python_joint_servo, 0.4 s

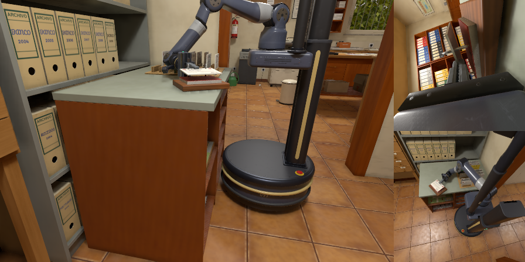R joints -33 87 51 75 97 -49, 363 455 849, -76 65 -8, 5 -6 -100, 3. Torso joints 533. Base. Camera 74 1410 968, 26 -89 -38, -96 -29 1
arm.servo_j([-0.582, 1.517, 0.892, 1.306, 1.700, -0.858])
arm.gripper.move(0.003)
torso.move(0.533)
base.move(0.000, 0.000, 0.000)

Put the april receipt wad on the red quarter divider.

arm.servo_j([-0.582, 1.543, 0.873, 1.289, 1.680, -0.860])
arm.gripper.move(0.018)
